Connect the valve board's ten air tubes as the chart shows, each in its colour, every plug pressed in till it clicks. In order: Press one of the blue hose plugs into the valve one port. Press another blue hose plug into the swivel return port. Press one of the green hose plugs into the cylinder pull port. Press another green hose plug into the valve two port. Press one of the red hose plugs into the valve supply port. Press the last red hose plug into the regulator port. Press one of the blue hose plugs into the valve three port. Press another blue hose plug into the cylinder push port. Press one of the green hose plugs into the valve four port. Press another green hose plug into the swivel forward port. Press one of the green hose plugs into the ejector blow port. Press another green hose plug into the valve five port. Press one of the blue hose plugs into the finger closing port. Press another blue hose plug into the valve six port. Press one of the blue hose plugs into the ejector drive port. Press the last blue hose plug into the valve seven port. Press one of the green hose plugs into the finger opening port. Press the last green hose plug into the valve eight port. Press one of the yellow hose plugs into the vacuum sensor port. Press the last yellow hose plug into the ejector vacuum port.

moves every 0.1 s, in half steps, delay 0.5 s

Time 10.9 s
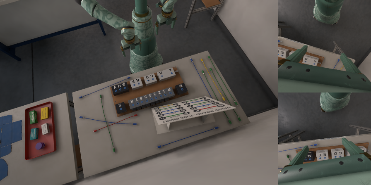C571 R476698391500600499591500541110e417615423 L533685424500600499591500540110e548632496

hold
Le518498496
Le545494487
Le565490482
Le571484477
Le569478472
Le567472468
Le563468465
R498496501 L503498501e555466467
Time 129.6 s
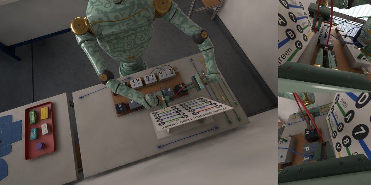C571 R545721310576560523529500404012e441676331 L566728331408527472471500596012e589677402

L501526502493500490500
L498526501495500485500
L498526501499498483500
L498524501503498483500
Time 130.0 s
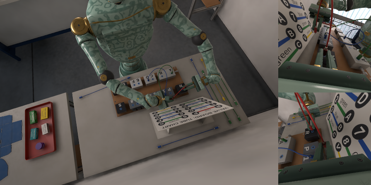C571 R545721310576560523529500404012e441676331 L566728331406521472471497596012e586680399

L499518498508500489500
L501512497512500497500
hold
hold
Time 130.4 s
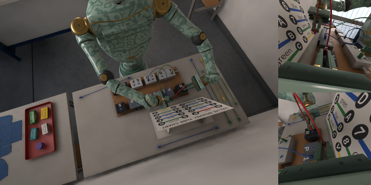C571 R545721310576560523529500404012e441676331 L566728331407522471471504596012e588679402

hold
L500506500501500497510
L500500500501500497506
hold
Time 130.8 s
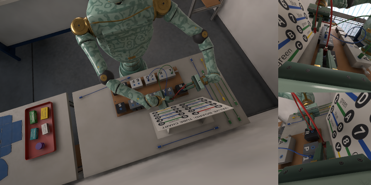C571 R545722309576560523529500404012e441676331 L566728331407525472471500596012e589678402

L500494500
L498492501
L498490501
hold
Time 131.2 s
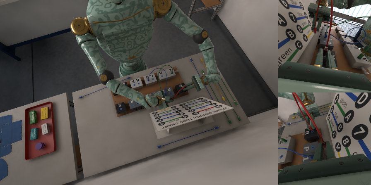C571 R545722309576560523529500404012e441676331 L566728331408526472471500596021e589678403

L501496502
hold
hold
L498500501500500500482
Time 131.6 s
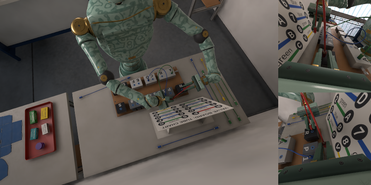C571 R545721309576560523529500404012e441676331 L566727330408526472471500596018e590677404

hold
hold
hold
hold
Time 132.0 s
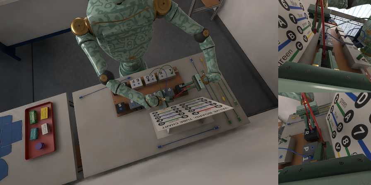C571 R545722309576560523529500404012e441676331 L566726331408526472471500596018e590676404

hold
L500508500
L500518500
L498524501
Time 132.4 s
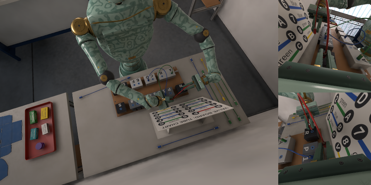C571 R545722309576560523529500404012e441676331 L566726331408526472471500596012e590676404

L498526501
L498528501
L498526501
L498520501
L498512501
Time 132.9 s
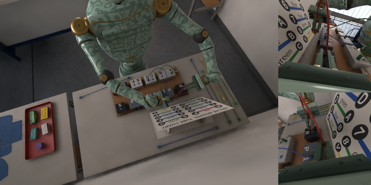C571 R545721310576560523529500404012e441675331 L566726331407524471471500596012e589678402

hold
hold
hold
L498510501
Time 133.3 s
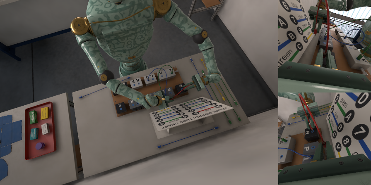C571 R545721310576560523529500404012e441676331 L566726331407524471470500596012e589678402

L498506501
L498502501
L497498499502500495500
L495494498503500488500
L493492499505500482500
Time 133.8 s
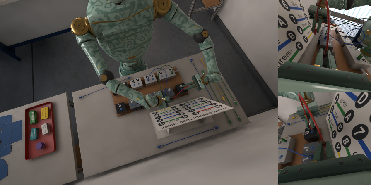C571 R545721309576560523529500404012e441676331 L566726331407525471471500596012e590677403

L493494499508500474500
L490498498510500469500e520462515
L490498498508500470500e519462511
L493498499507500472500
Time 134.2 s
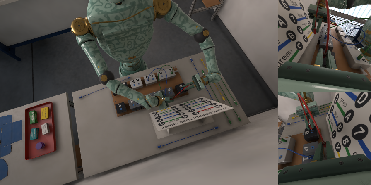C571 R545722309576560523529500404012e441676331 L566726330408528472471500596012e591675405

L496500500506500480500
L497500499505500487500
hold
L498498501
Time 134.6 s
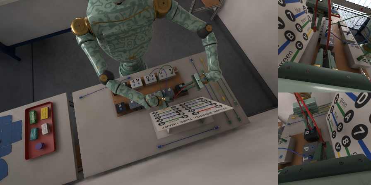C571 R545722309576560523529500404012e441676331 L564725330416547474471500596012e595668408

hold
hold
L500502500
L500504500
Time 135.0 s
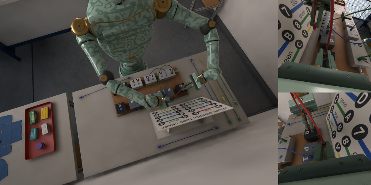C571 R545722309576560523529500404012e441676331 L563725329423559476470500596012e596665409

L499508503
L499512503499500503500
L498512501
L500512500
L500514500
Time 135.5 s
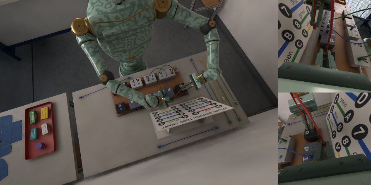C571 R545722309576560523529500404012e441676331 L563726329423559476470500596012e596665409

hold
L500512500
hold
hold
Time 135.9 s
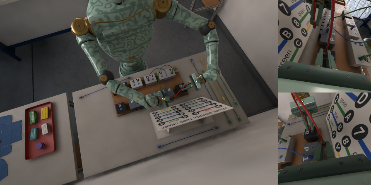C571 R545721309576560523529500404012e441676331 L563727330422557476470500596012e596667409

L500516500
L500522500
L500524500
L500524500
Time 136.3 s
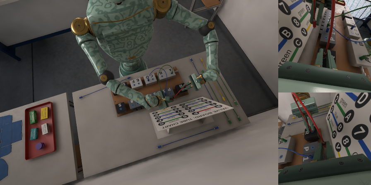C571 R545722309576560523529500404012e441676331 L563728330421557476470500596012e595667408

R502500499 L500518500
hold
L500512500
L500504500
hold
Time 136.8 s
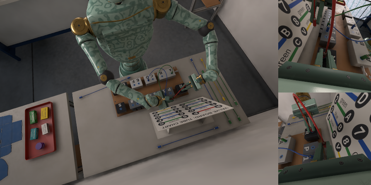C571 R545721309576560523529500404012e441676331 L563729330421556476470500596012e595668408

hold
hold
R501500506
R500502513499500503500
R499502527498498505500
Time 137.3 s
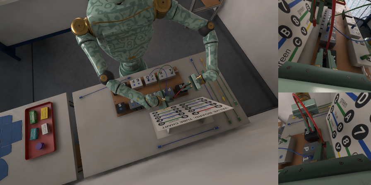C571 R545722309576560523529500404012e441676331 L563729330422557476470500596012e595668408

R499502536497498508500
R500502542497498508500
R501504544497500508500
R500506538499500507500 L500504500500500500500
R501508530498498505500
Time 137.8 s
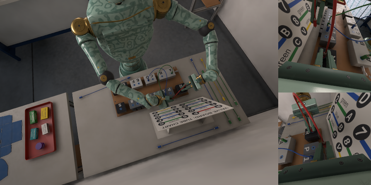C571 R545722311576561523529500404012e439676330 L563729330422557476471500596012e595668408

R501510521499498503500
R500512513
R499512507
R500508504
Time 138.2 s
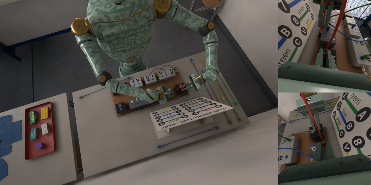C571 R545723320572566522529500404012e437675329 L563729330422557476471500596012e595668408

hold
hold
hold
hold
